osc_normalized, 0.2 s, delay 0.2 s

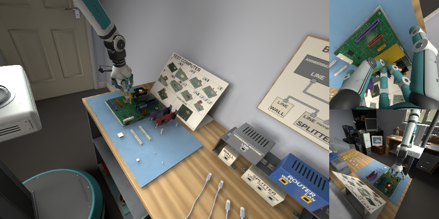R 543 85 113, 19 -1 -98, 98 -2 19, 0, tips 0 -5 145, 89 -29 145, 6 7 147, -6 7 147, -89 -29 144. Base. Camera 206 -556 581, 57 54 -62, 77 -62 17

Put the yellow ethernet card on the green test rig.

[-0.005, 0.000, -0.004, 0.000, 0.000, 0.000, 0.89, 0.000, 0.000, 0.000, 0.000, 0.000, 0.000, 0.000, 0.000, 0.000, 0.000, 0.000, 0.000, 0.000, 0.000, 0.000, 0.000, 0.000, 0.000]
